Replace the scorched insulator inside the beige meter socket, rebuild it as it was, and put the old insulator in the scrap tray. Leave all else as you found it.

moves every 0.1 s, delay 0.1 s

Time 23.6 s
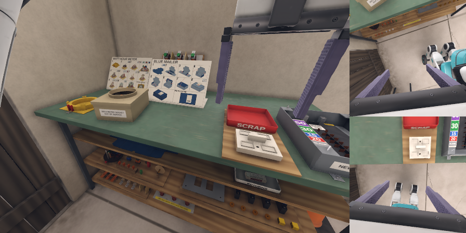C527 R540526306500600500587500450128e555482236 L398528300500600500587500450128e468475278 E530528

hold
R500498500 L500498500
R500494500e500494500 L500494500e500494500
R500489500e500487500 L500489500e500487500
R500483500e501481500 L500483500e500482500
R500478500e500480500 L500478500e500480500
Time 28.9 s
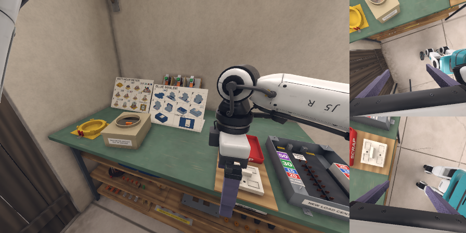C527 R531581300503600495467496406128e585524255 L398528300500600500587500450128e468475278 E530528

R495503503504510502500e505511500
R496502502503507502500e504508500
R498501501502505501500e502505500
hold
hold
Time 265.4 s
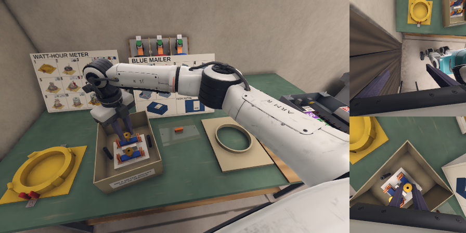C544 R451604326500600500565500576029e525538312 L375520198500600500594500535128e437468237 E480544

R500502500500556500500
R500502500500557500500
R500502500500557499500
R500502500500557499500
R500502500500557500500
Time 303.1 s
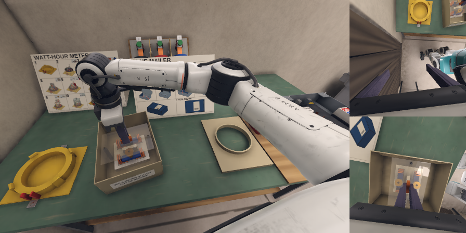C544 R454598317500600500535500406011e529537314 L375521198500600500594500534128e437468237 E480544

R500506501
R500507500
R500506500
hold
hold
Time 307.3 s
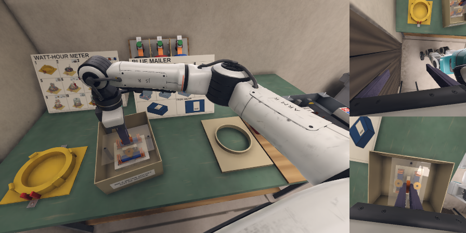C544 R454600317499600500534500406011e530538314 L375521198500600500594500535128e437468237 E480544

R499503500
R498503500
R498504500
R499504501
R499504502
R500503502
hold
R501504503
R502504503
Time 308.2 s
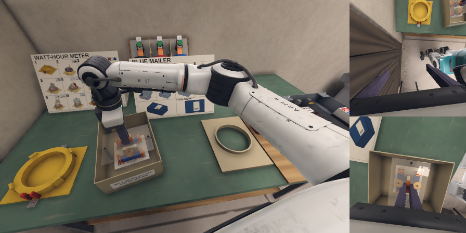C544 R454600318499600500534500406011e530538314 L375521198500600500594500535128e437468238 E480544

R502504502
R502504501
R503504501
hold
R502504500
R502504499
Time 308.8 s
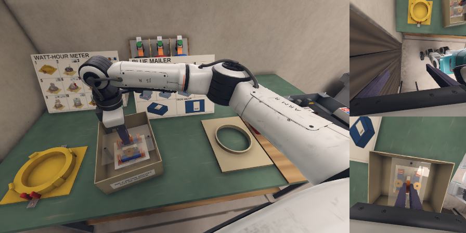C544 R455600317499600500535501406011e530538314 L375521198500600500594500535128e437468237 E480544

hold
R501504498
R500504498
hold
R499504498
R498504498
R497503499
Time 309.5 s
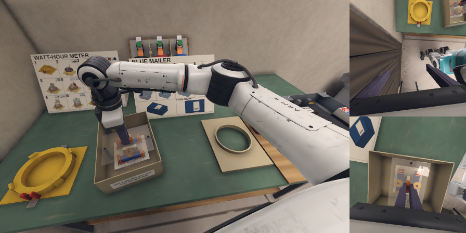C544 R454600317499600500534500406011e529538314 L375521198500600500594500535128e437468237 E480544

hold
R497504500
R496504500
R496503501
R496503502
R496504503
R497503503
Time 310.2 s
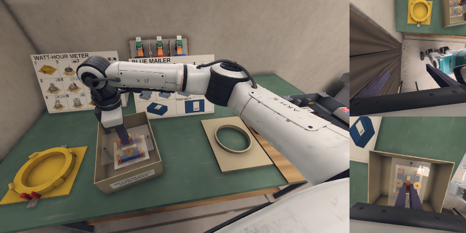C544 R454600318500600500534500406011e529538314 L375521198500600500594500535128e437468238 E480544

R498503503
R499504502
R500504501
R501503500
R502503500
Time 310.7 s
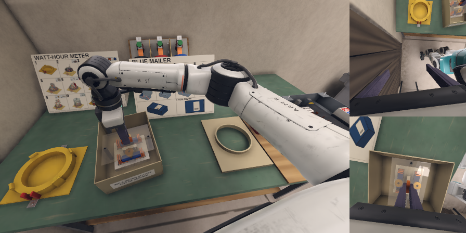C544 R454600317499600500534500406011e530538314 L375521198500600500594500535128e437468237 E480544

R502504499
R501504499500501501500
hold
R502504500
hold
R503504500
R504504500
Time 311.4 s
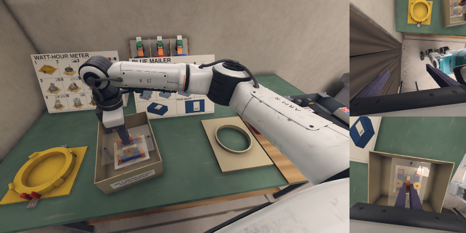C544 R455600317499600500534501406011e531538314 L375521198500600500594500535128e437468237 E480544

R505504499
R506504499
hold
R507505499
R504505499
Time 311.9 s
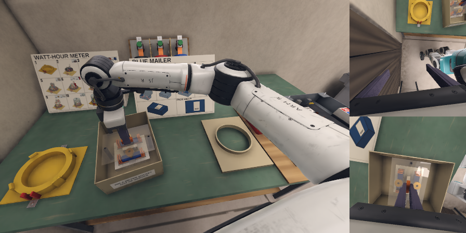C544 R455599317497600501534502406011e532538314 L375521198500600500594500535128e437468237 E480544

R502505499499500500500
R501504500499500501500
R501503500
R500502500
R499501500
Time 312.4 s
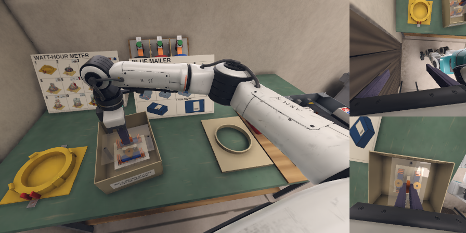C544 R454599317497600501534502406011e531538314 L375521198500600500594500535128e437468237 E480544

R498501500
R498502500500501501500
R499503500
R500503499
hold
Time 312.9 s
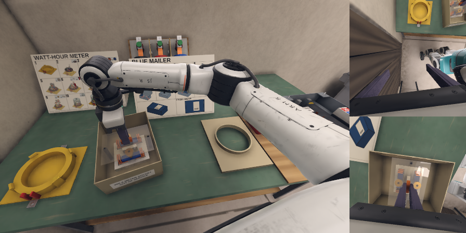C544 R454599317498600501534502406011e531538314 L375521198500600500594500535128e437468237 E480544

R500504498
hold
R499504496
hold
R499503495
R498503493
hold
R496504492
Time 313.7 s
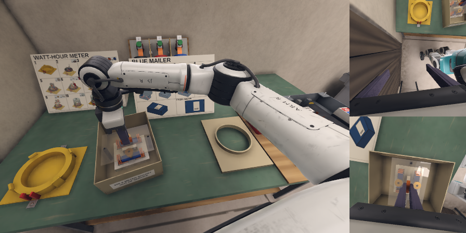C544 R454599317497600501534502406011e531537314 L375521198500600500594500535128e437468237 E480544

R496503493499500501500
R500500499500500500500
hold
hold
R499500499
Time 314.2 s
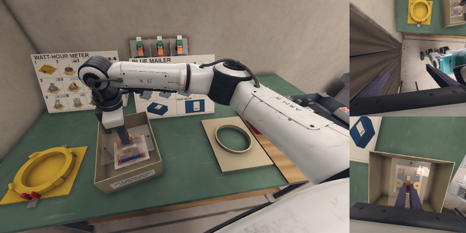C544 R454599317498600502534502406011e531537314 L375521198500600500594500535128e437468237 E480544

hold
hold
R499498499
R499495499
R499494499
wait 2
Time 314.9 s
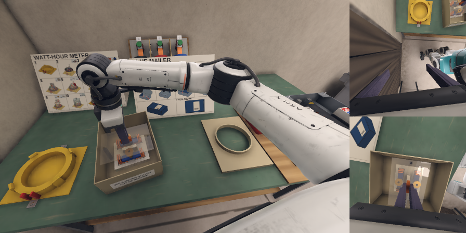C544 R454598317498600501534502406011e530537314 L375521198500600500594500535128e437468237 E480544

hold
R501501501499500500500
R502502502499500499500
R502503502499500499500
R500505501
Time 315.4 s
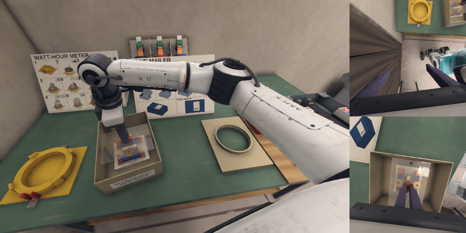C544 R454599317498600500534501406011e530537314 L375521198500600500594500535128e437468237 E480544

R500506500
R500506500
R500505500
hold
hold
R501499500
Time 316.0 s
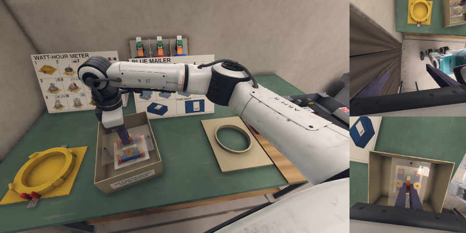C544 R454600318499600500534501406011e530538314 L375521198500600500594500535128e437468238 E480544

R501494500
R500493501
hold
hold
R500499500
R500500500
